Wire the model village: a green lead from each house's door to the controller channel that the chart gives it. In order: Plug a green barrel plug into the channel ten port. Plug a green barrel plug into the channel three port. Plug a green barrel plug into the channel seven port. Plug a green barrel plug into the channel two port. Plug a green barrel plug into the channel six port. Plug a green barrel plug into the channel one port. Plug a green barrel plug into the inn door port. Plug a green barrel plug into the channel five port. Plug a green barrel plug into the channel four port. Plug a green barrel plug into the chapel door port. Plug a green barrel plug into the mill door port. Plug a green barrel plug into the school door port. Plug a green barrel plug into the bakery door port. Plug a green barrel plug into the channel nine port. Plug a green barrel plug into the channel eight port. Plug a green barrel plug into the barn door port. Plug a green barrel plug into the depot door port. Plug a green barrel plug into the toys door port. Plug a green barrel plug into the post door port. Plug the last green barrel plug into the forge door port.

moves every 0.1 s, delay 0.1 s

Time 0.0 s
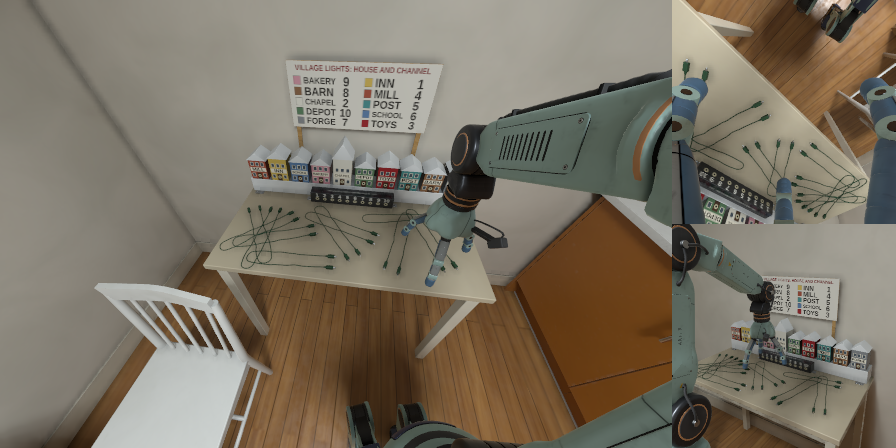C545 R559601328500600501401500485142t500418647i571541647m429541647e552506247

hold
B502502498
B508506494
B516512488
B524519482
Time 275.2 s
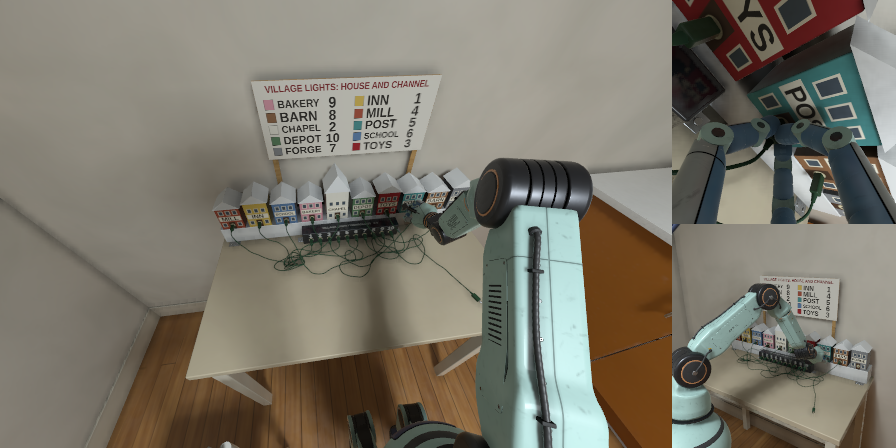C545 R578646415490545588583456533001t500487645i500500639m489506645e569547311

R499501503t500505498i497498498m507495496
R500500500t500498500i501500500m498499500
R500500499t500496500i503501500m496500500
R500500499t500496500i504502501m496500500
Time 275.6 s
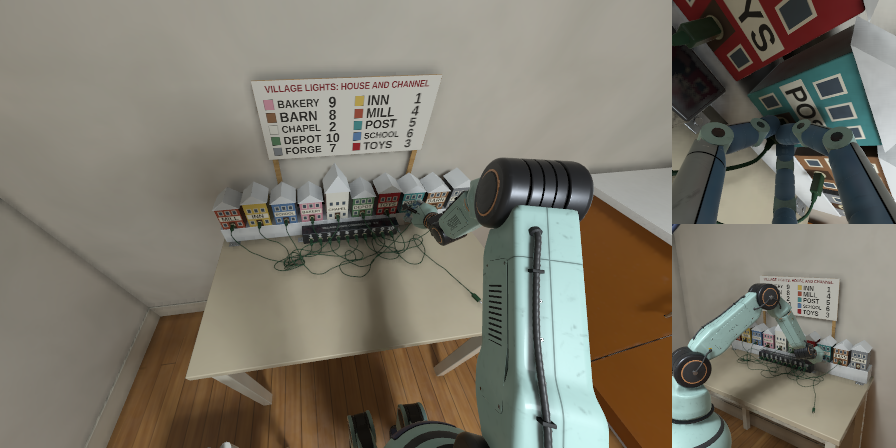C545 R578646415490545589583455532003t500486645i500500639m488508646e569547310

Ri503502501
R501499498t500500499
R501496493t500501500
R502491486499502501500t500500501i505503502m499501500
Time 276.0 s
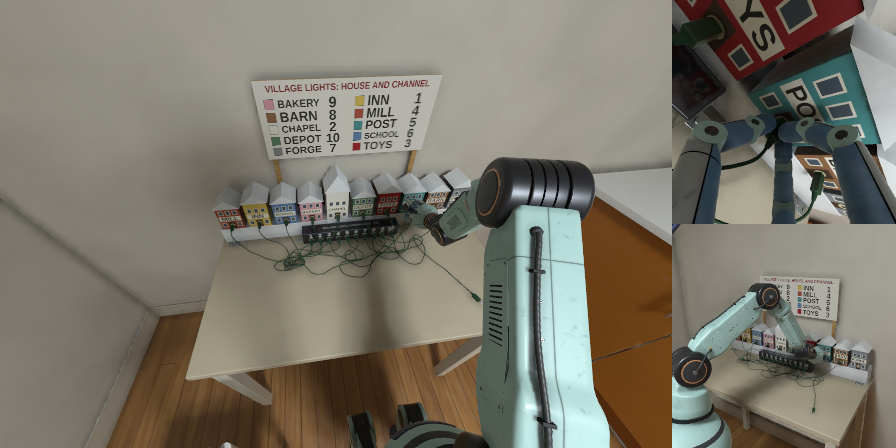C545 R578645414490545589583455532009t500483645i503502639m485508646e569546310

R505487475500507503500t500498502i509505505m498501501
R508485466502513506500t500497501i510506506m498502501
R509486462504521508500i509505505
R510490462506527507500i506504503
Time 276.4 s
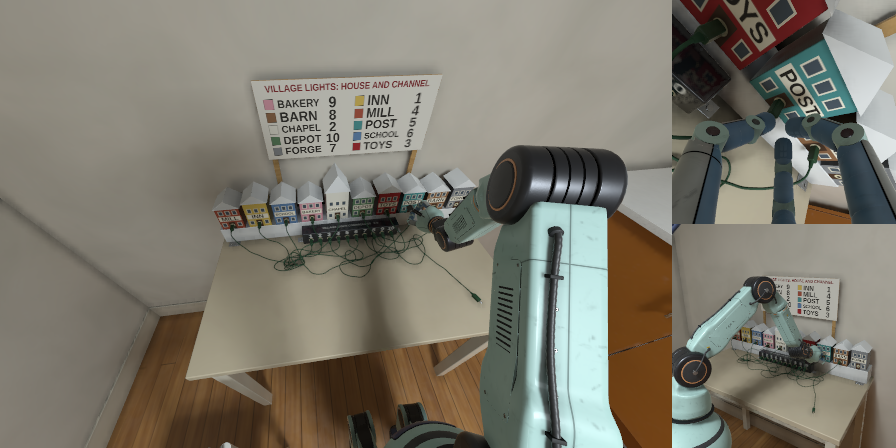C545 R581639402500543590590461519018t500481646i512507645m483509647e566536303

R511495464507530504500
R512498466507531500500
R513500468506532497500
R513502470504533494500
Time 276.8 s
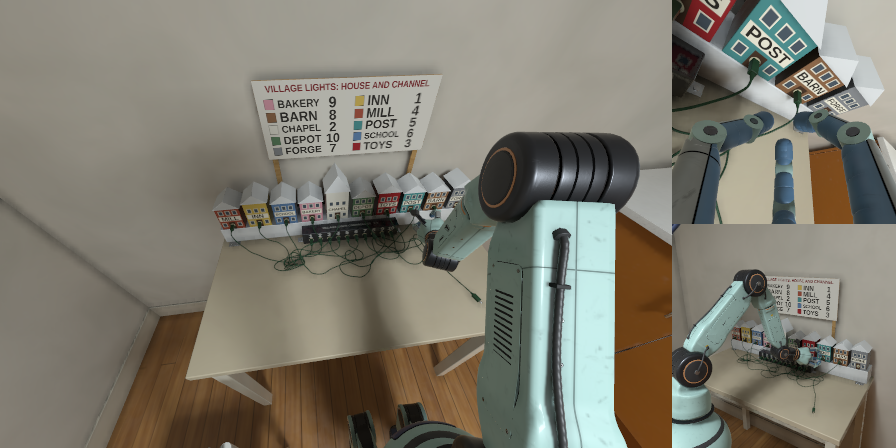C545 R588637387537534586590465475023t500480646i516510646m483510647e557534302

R512504473503533493500i501500500
R510505476502532493500
R510507478502533493500
R509507481502533494500
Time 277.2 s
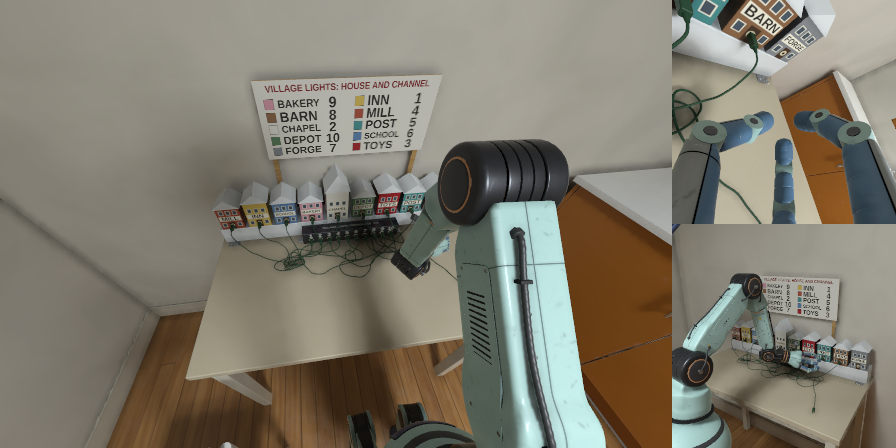C545 R594638374575526561565460436023t500480646i517510647m483510647e547541307

R509508482502533496500
R509508484502532499500
R509508486503533501500
R508508488503532503500
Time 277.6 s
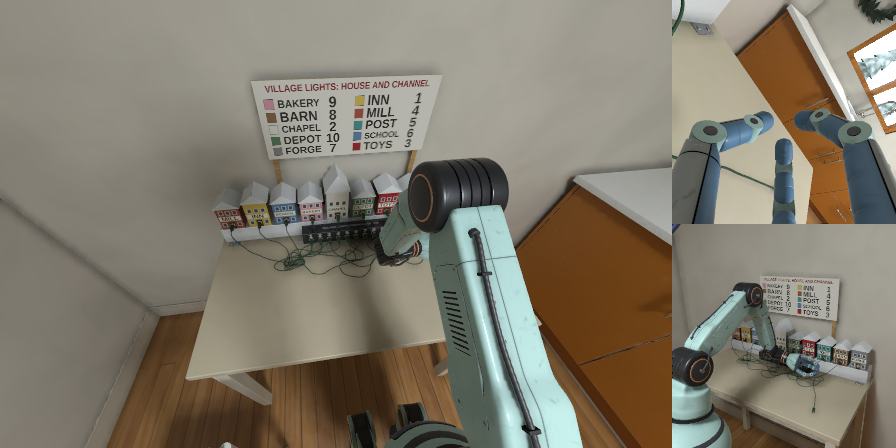C545 R599641365596521519526460412023t500480646i517510647m483510647e544551314

R508508488503532506500
R509508489503531508500
R509508490504530510500
R509508490504530511500
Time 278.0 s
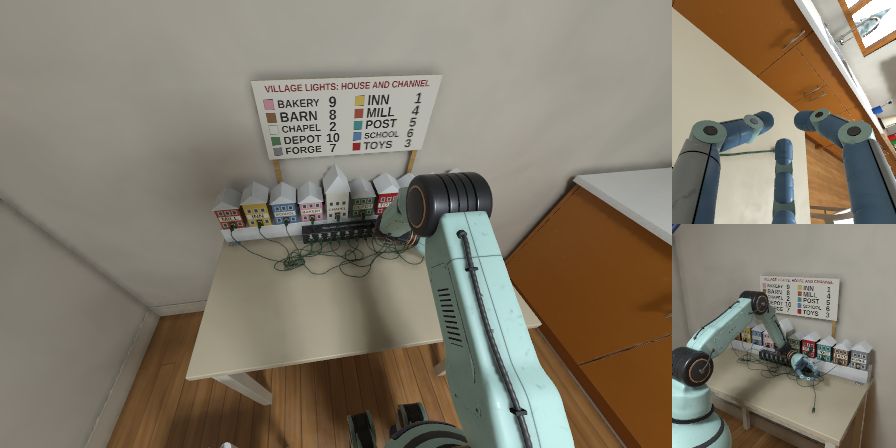C545 R603645358592531475486465407023t500480646i517510647m483510647e549559319

R510509490503529513500
R510510490503528514500
R510510490503527515500
R510512490502524515500
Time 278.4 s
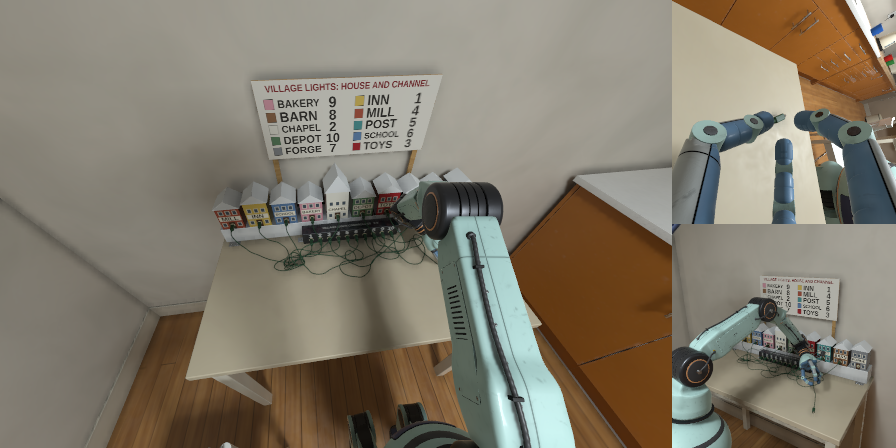C545 R606649353565549441454463419023t500480646i517510647m483510647e561566321

R510516489500520513500
R509518489499516511500
R506517492499509506500
R503515494499503502500
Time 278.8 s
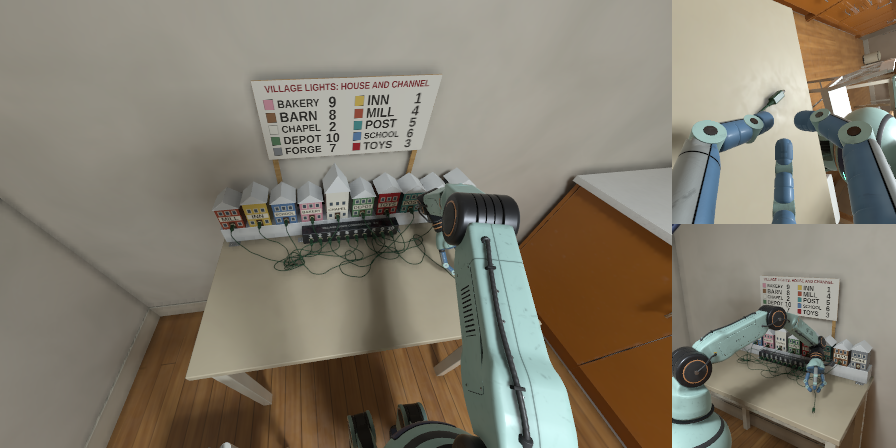C545 R609656348537558427441454434023t500480646i517510647m483510647e570573323

R501509497
R500503499499500500500
hold
hold
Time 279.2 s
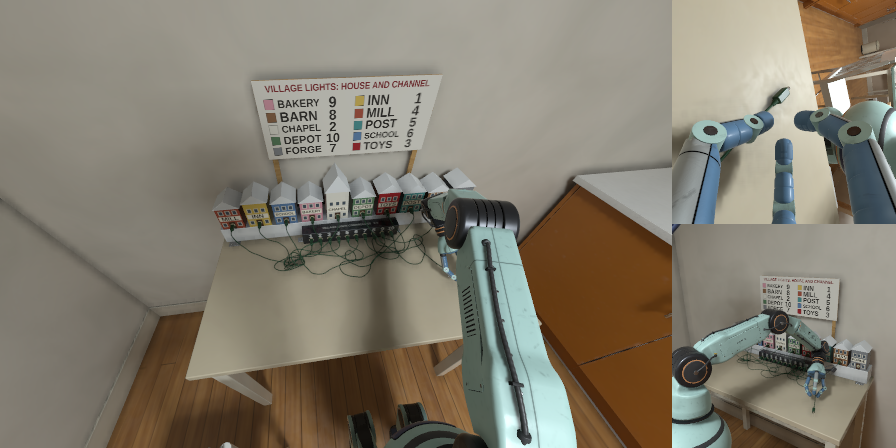C545 R609660347535557426441452435023t500480646i517510647m483510647e571575323

R508501489
R515504479500501500500
R516507478
R513509481
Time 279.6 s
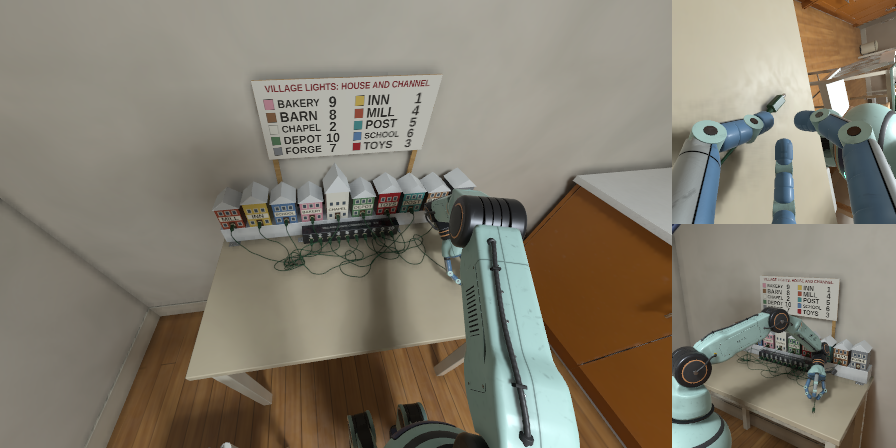C545 R613661341535557425440452436023t500480646i517510647m483510647e574571321

R509512486501500500500
R506513490
R504512494
R502510497
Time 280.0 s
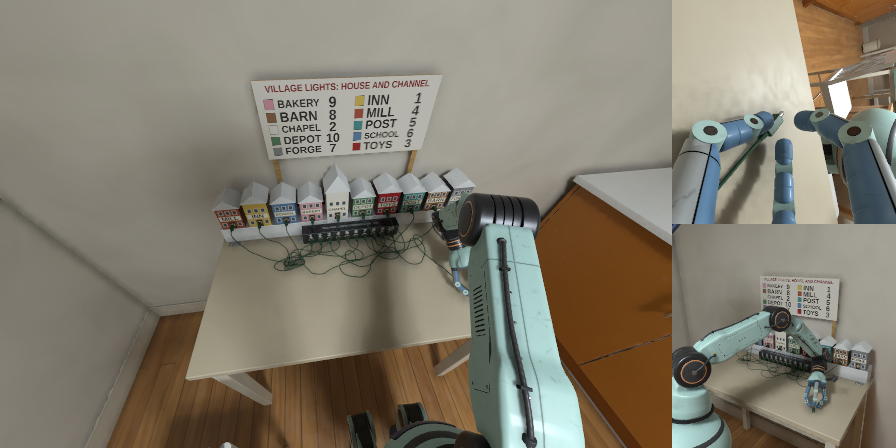C545 R617666335534557426440453435023t500480646i517510647m483510647e576571321

hold
R500502500
Rt500497501
Rt500497502
Rt500501502i496498500m505497500
Rt500502501
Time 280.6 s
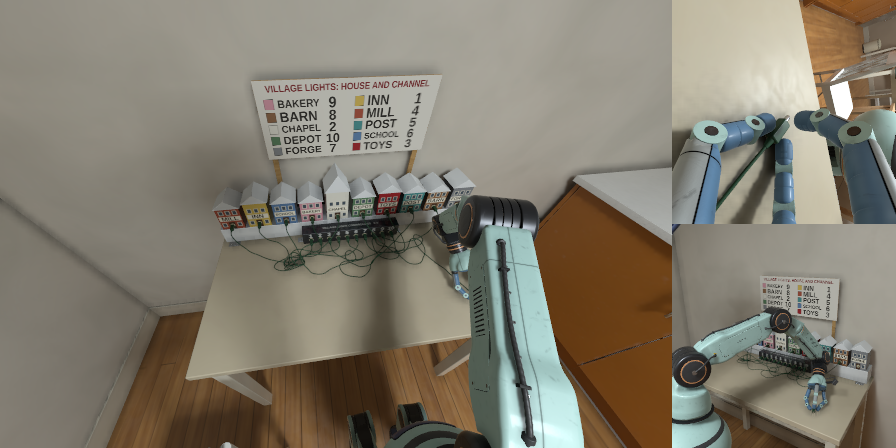C545 R617668335535558426440453435022t500483646i517510647m483510647e576572321

Rt500503501i496498500
Rt500502499i496498498m504498498
R499501500t500507496i489494494m511493493
Rt500513493i483491489m518489488
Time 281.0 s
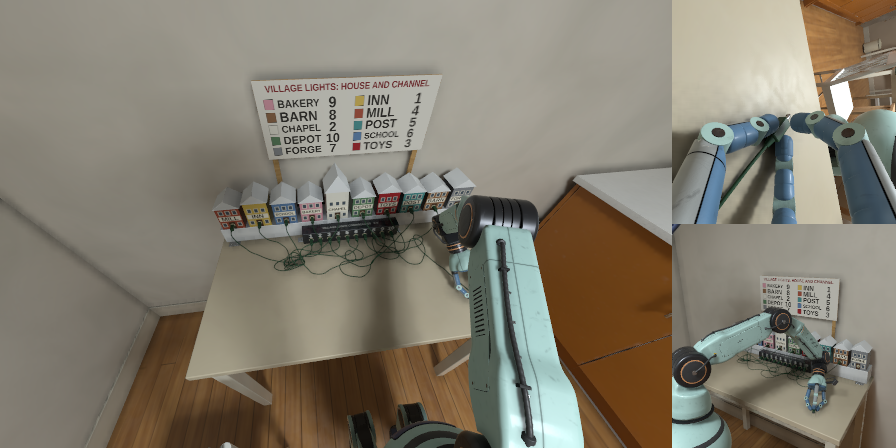C545 R617668335535558426440453435012t500486646i512507646m488508647e576572321

Rt500508496i491495495m511492493
Rt500504498i502501501m503493497
Rt500506497i502501501m505491496
Rt500507497i499500500m507490495
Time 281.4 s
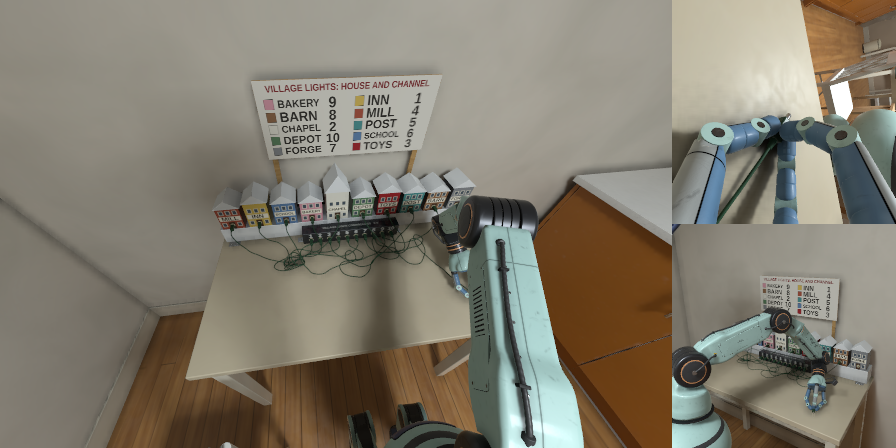C545 R617668335535558426440453435004t500487645i505503641m490508645e576572321

Rt500506498i499499500m505491496
Rt500505498i500500501m503492497
R500499500i501501501
R500494501t500505498i502501501m502492498
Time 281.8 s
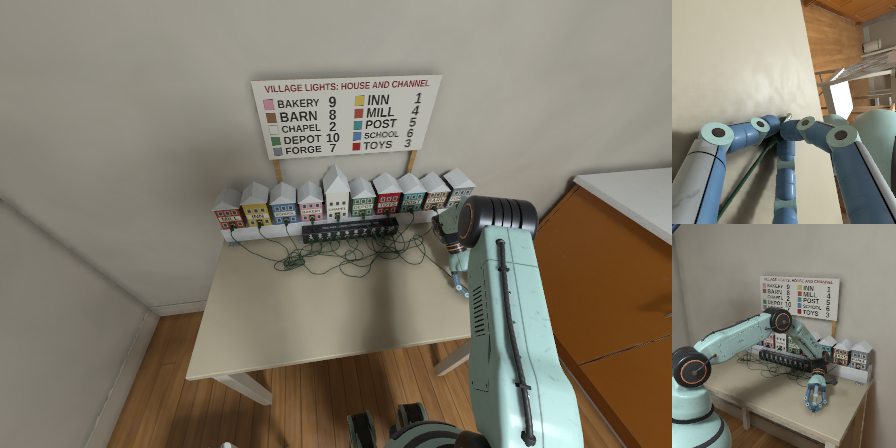C545 R617668335535558426440453435005t500487645i505503642m490508645e576572321

R499488502t500504498i502501501
R499483502i502501501m502493498
R499481502
R499487501t500504498
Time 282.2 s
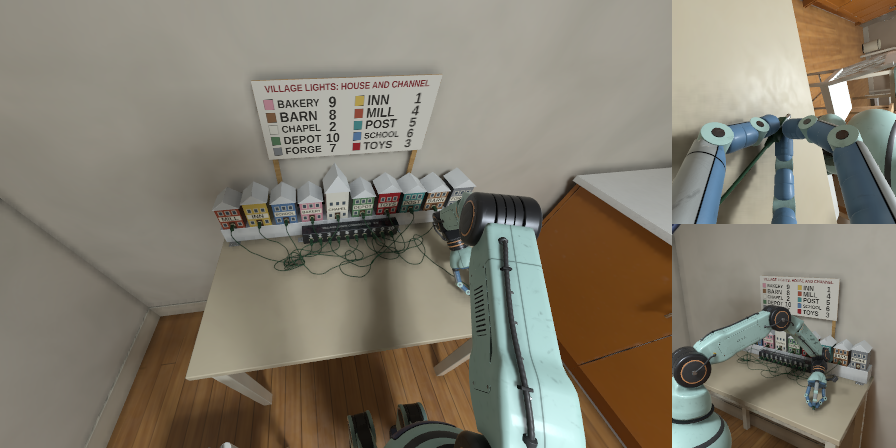C545 R617662336535558426440453435007t500486646i507504643m488507646e575567320

Ri501501500
hold
hold
R501492502501500499500t500507497i497498498m507492495
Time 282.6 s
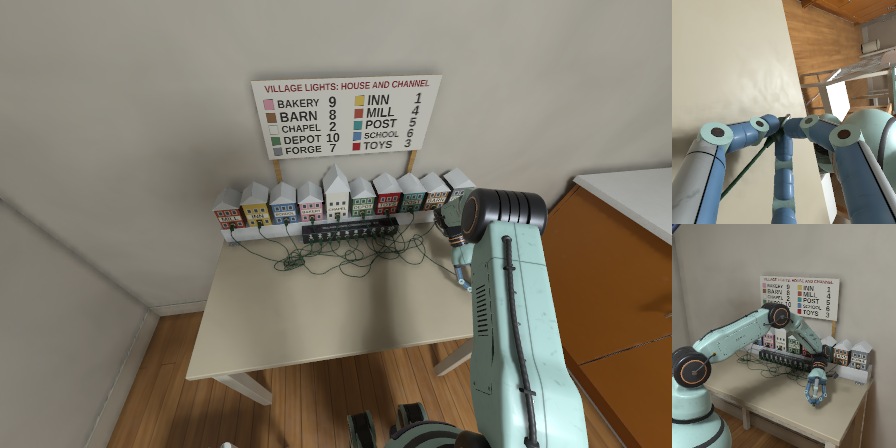C545 R617660336534558426440453435008t500486646i508505643m488507646e575567320

R501485504501498498500t500509496i494496497m509491494
R500483506500492493500t500510496i494496497m510490494
R500485509499485488500
R499487510498479486500t500510495i496498498m511488492
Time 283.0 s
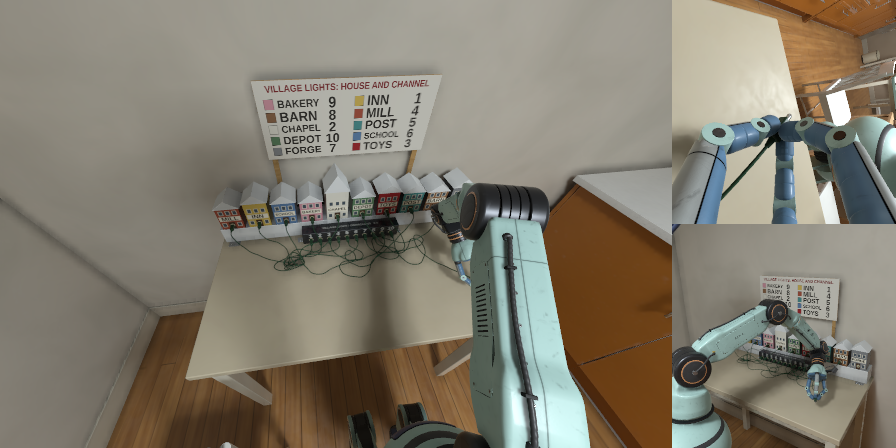C545 R617653339549554431444459428003t500487646i502501640m489507646e570562319

R500489510496476485500t500512493i495497497m514487490
R500491511496473485500t500515492i493496495m516485488
R500493511496473486500t500517490i490495492m519484485
R501493511496472488500t500519489i488493491m521482483
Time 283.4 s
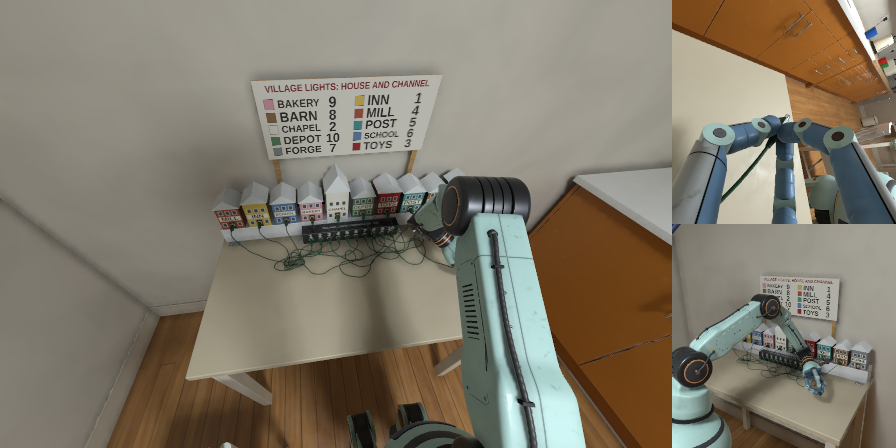C545 R619649344581536454466464413002t500488645i501501640m489507646e561558318

R502494512497471489500t500516490i491495493m518483485
R502494512497471491500t500518489i489494492m521482483
R503494513497470493500t500520487i487492489m523481480
R503494515498470495500m523480480
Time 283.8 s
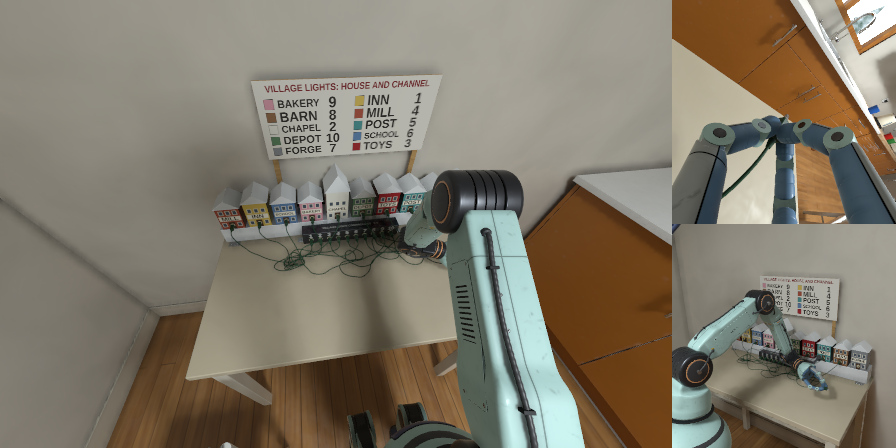C545 R620645351597523493502462407001t500488645i501501640m489507646e556553316

R504493516500470498500
R506494517501470501500t500520488
R507494519501470503500
R507494522502470505500
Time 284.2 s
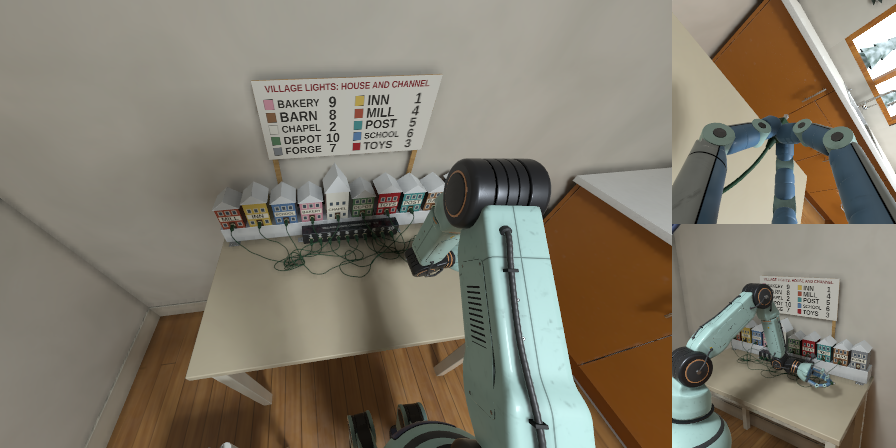C545 R622643360590523537543463417001t500488645i501501639m489507646e560546311

R507494525503470508500
R508495526503472509500
R509496527503472509500
R510496529501472508500
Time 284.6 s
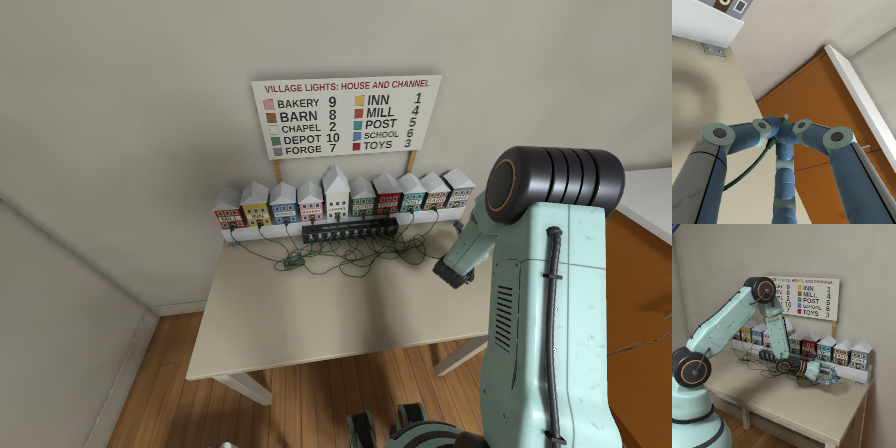C545 R624641373563530571577474442001t500488645i501501639m489507646e571540305

R510497530500471506500
R510498531498471504500
R510499532496472501500
R511499533494472497500m522479481
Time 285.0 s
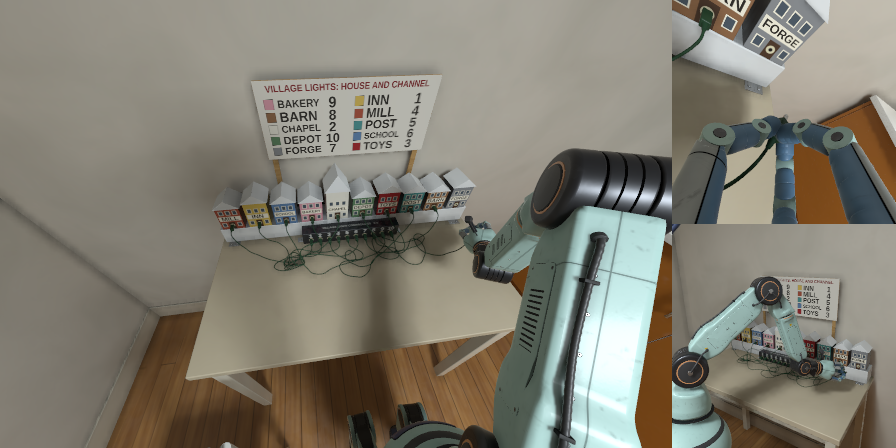C545 R626641387527536589595478480001t500488645i501500639m489507646e585541301

R510501533492472493500
R509502532491473490500
R508504532492476488500
R507506531494482488500
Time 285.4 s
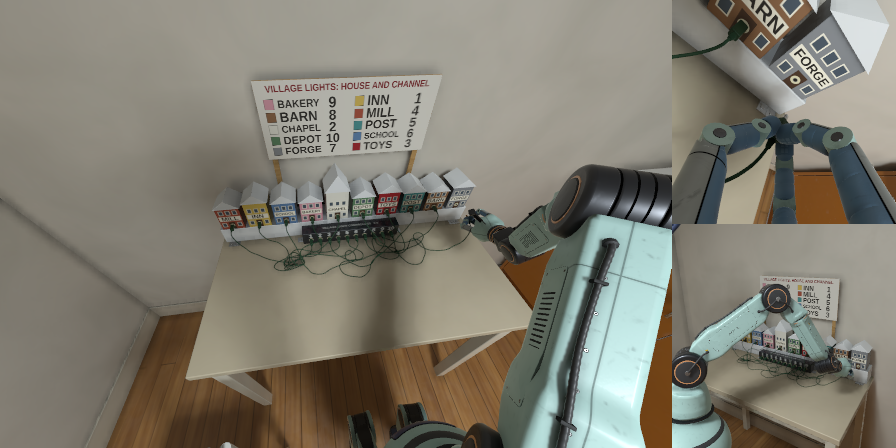C545 R628643401497546589591465522001t500488645i500500639m489507646e593548302

R505507529496487490500
R502507523499492493500
R500506515501497497500i488493490m522479480
R499503508t500518489i490495493m519480483
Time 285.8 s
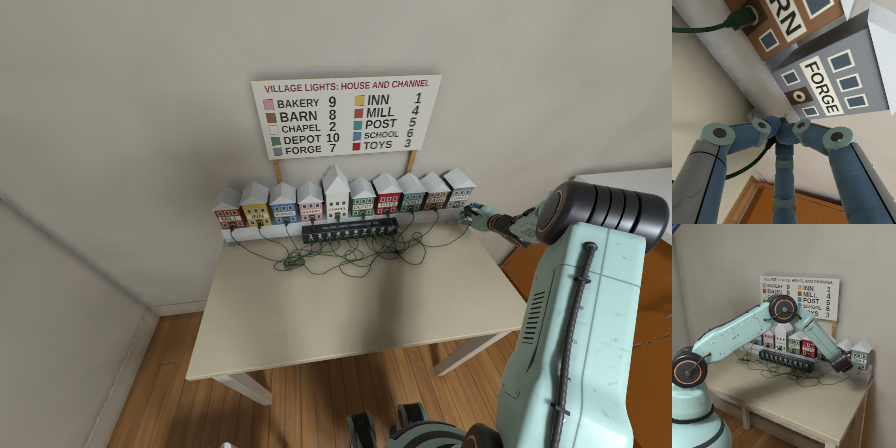C545 R628646411490550586583457534001t500488645i500500639m489507646e595556306

R500501503501500500500t500514492i495498497m514482488
hold
hold
R500499505502499500500
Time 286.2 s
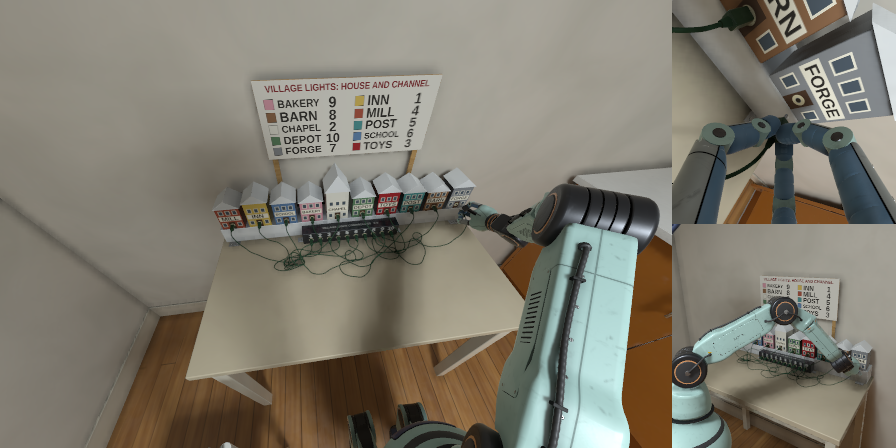C545 R628647412490549587583456534001t500488645i500500639m489507646e596557307

R499498510504499500500
R498498512504499500500
R499499511
R499499509
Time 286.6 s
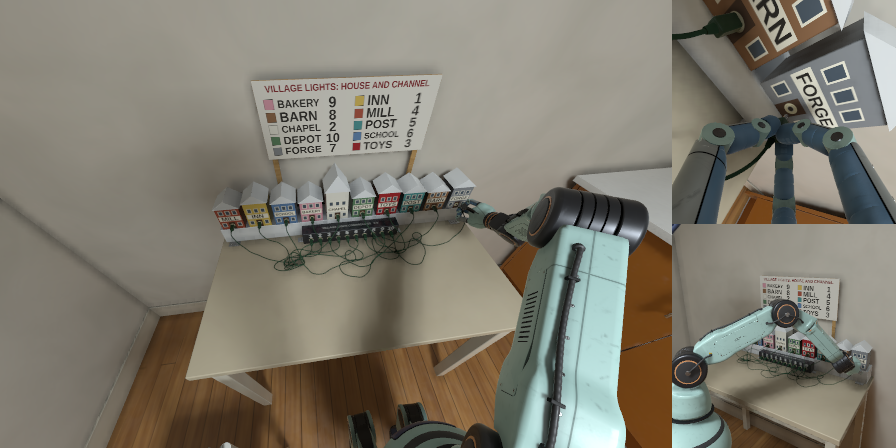C545 R628646416489545589583455533001t500488645i500500639m489507646e596560308

R499500508
R499501507
R498501507
R498500507
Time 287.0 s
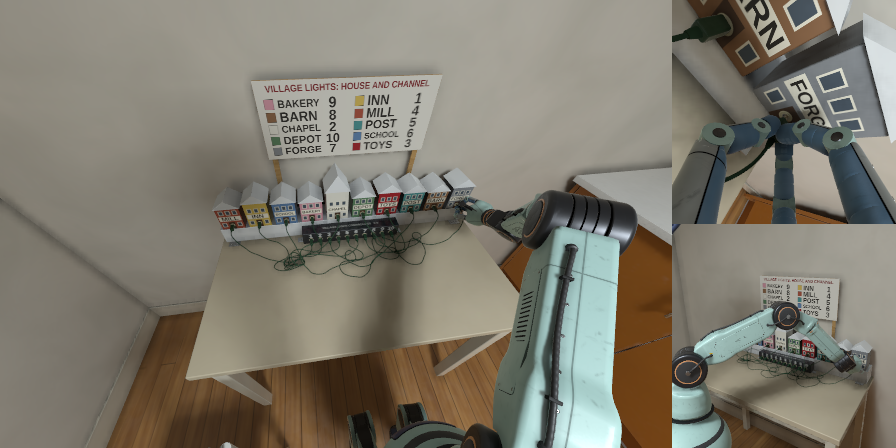C545 R627646419489545589583455533001t500487645i500500639m488506646e596562310

R498499508t500518490i493497496m518481485
R498500509501500501500t500520488i491495493m520480482
R498501508t500522487i489494492m523479480
R498501507
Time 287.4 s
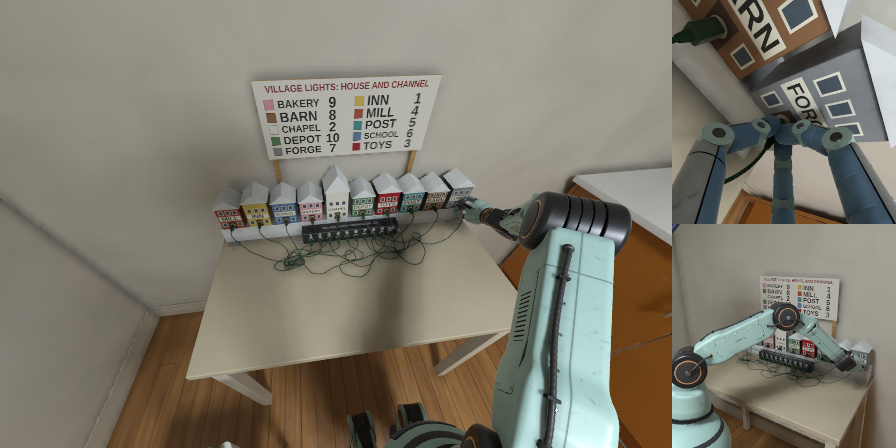C545 R627646421489545589583455533001t500487645i500500639m488505646e596563311

R498501507t500521487i490495492
Rt500522487
hold
Rt500519489i492495494m520483484
R499500502t500508496i496498498m509492495
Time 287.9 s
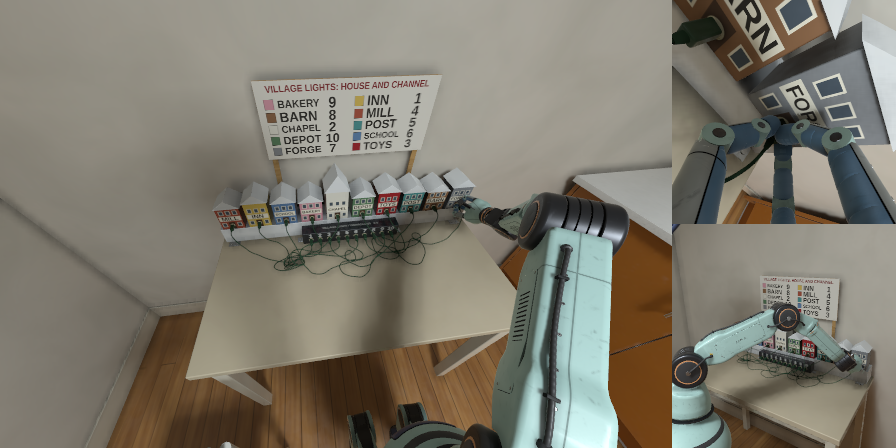C545 R627646422489545589583455533001t500487645i500500639m488506646e595563311

R500500500t500499500i501500500m499500500
R500500499t500497500i502501500m498501500
R500500499t500496500i504502501m496502500
Rt500486500i517510504m488506499
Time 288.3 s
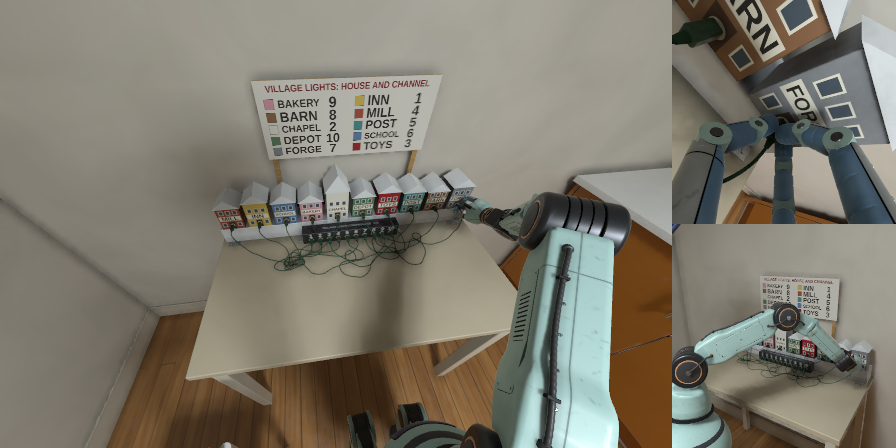C545 R627646421488544589583455533006t500484646i501501639m486508646e596563310

R501500499t500488501i519511506m487507500
R501497494499500500500i517510505m492505500
R500491488498501500500i511506504
R497483480498498497500
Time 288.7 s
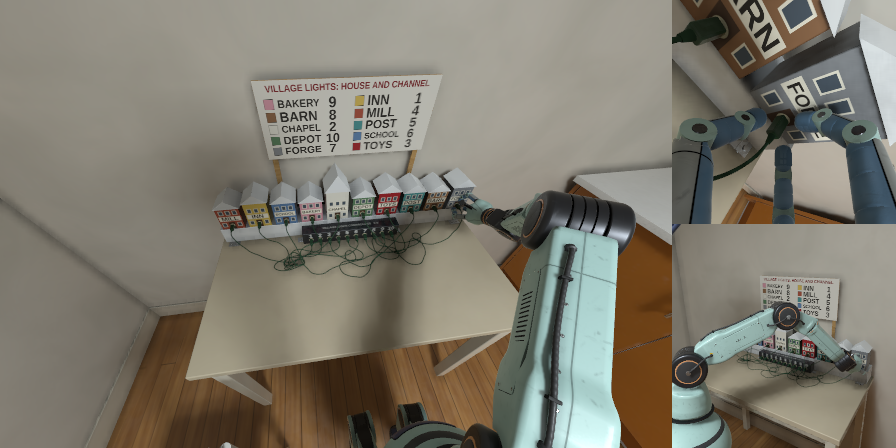C545 R627644418489545588583456533037t500473646i520512645m475514646e595560309

R493478472497494492500i503502501
R488476469497489485500
R485476470497484479500i501501500
R483478472497480477500
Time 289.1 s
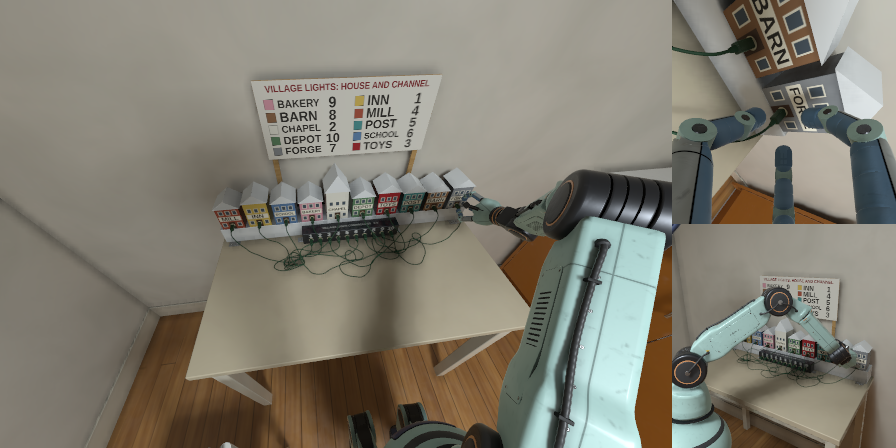C545 R623634405486551585566441546039t500472647i523514646m475514646e591544301

R481480475498479477500
R480482478499478477500
R480483480499477477500
R480484481500477477500
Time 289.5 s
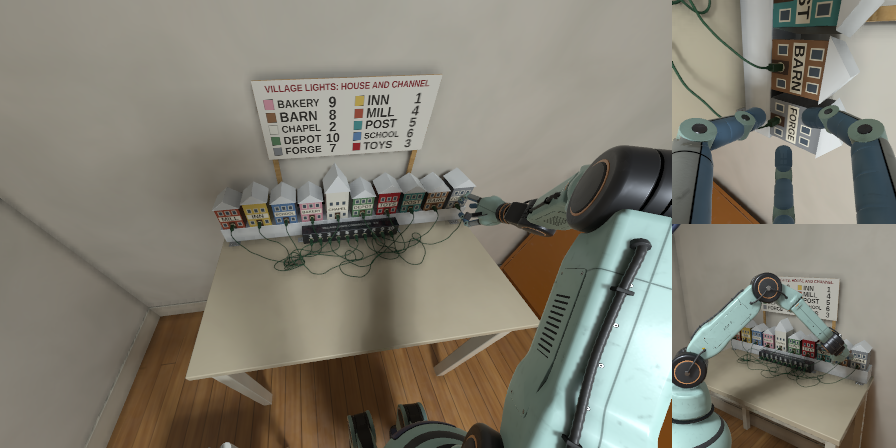C545 R614626395479558579525425562039t500472647i524514646m475514646e586534294

R480485482501477478500
R479485483501476478500
R479486483501476479500
R480487484501476479500
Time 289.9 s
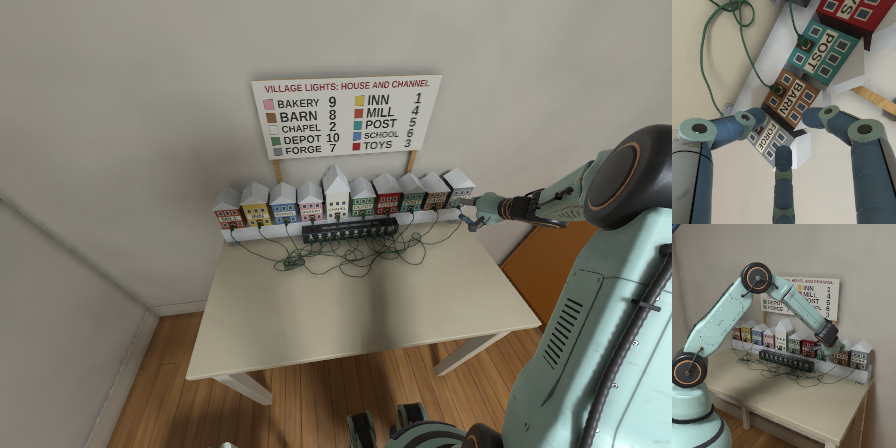C545 R605620387473564572478423560039t500472647i524514646m475514646e580526288

R480487485502476479500
R480487486502476480500
R481487486502475481500
R481488486503475481500
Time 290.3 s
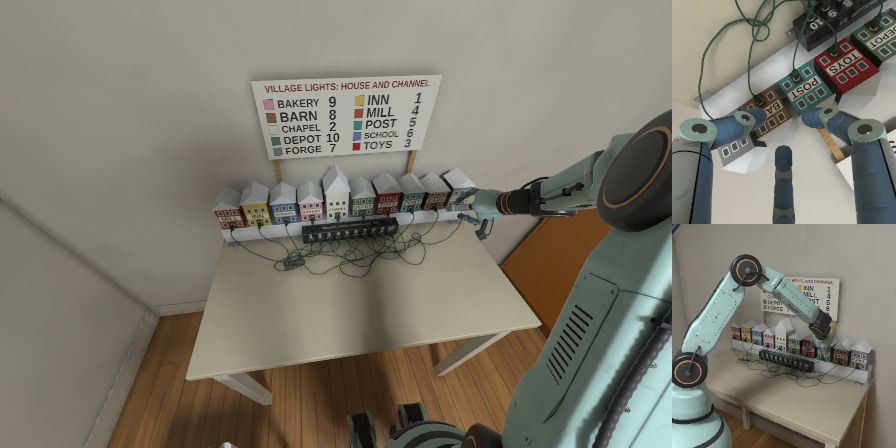C545 R596615380469570564436435541039t500472647i524514646m475514646e575521282

R481488487503476481500
R482488487503477482500
R484489488503477483500
R487490489503480486500
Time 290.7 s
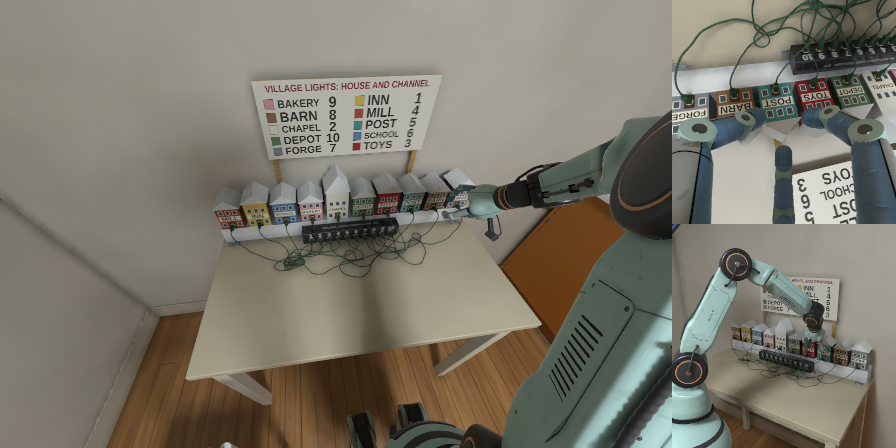C545 R589610374468576557411455510039t500472647i524514646m475514646e569516276

R490491490502485489500
R492491491501490492500
R494492491501495496500
R497494494
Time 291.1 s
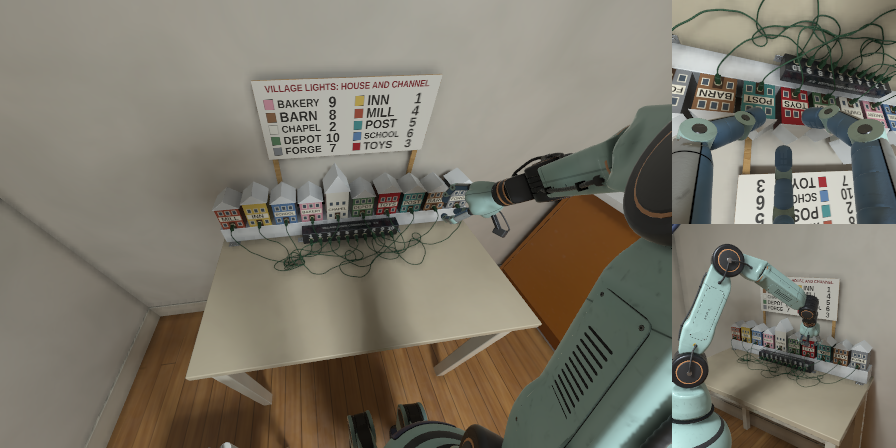C545 R585606370469578554406466494039t500472647i524514646m475514646e566513271

hold
hold
hold
hold
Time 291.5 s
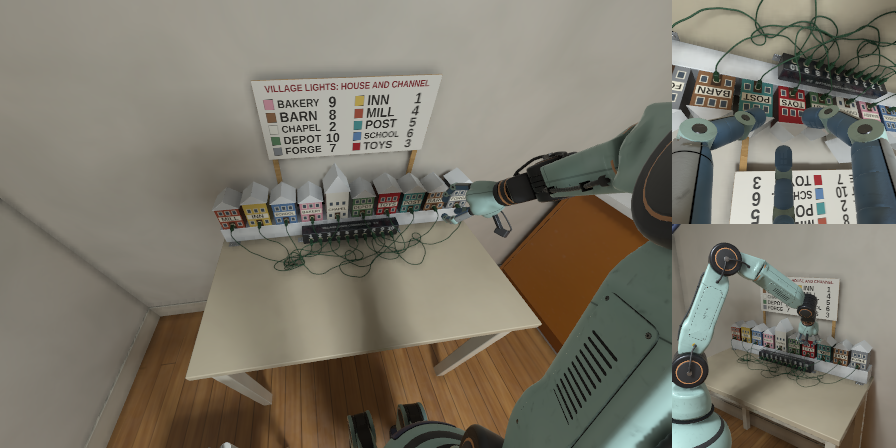C545 R585605369468578554406466494039t500472647i524514646m475514646e565513271

hold
hold
hold
hold
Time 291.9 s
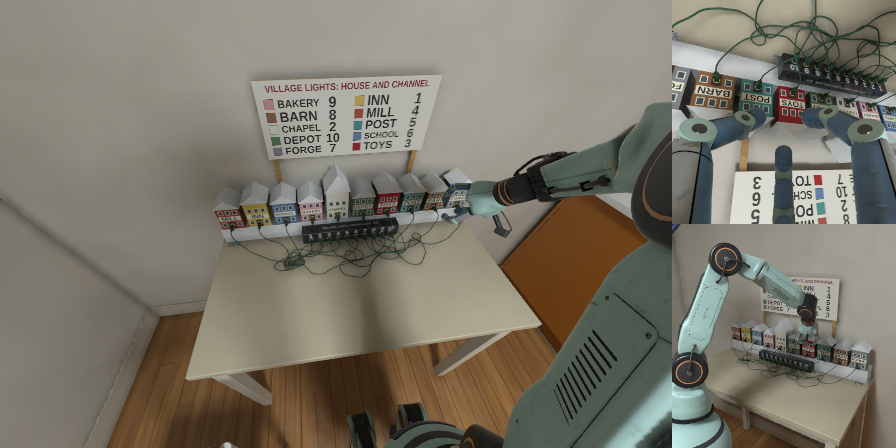C545 R585605369468578554406466494039t500472647i524514646m475514646e565513271

hold
hold
hold
hold
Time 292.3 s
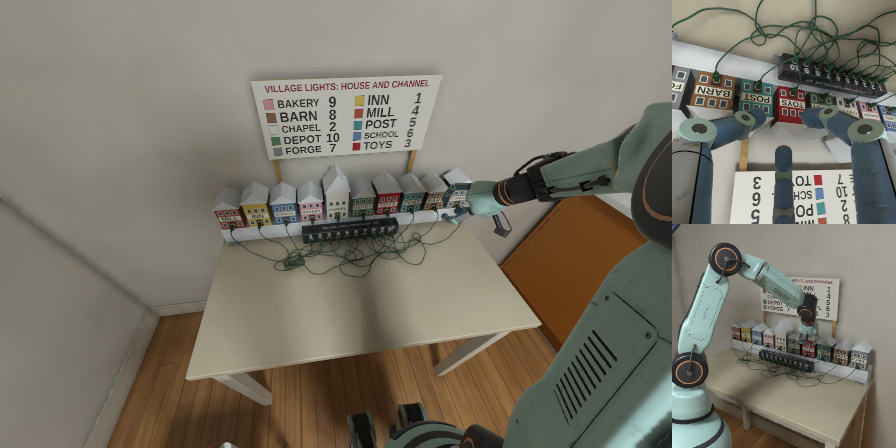C545 R585605369468578554406466494039t500472647i524514646m475514646e565513271

done
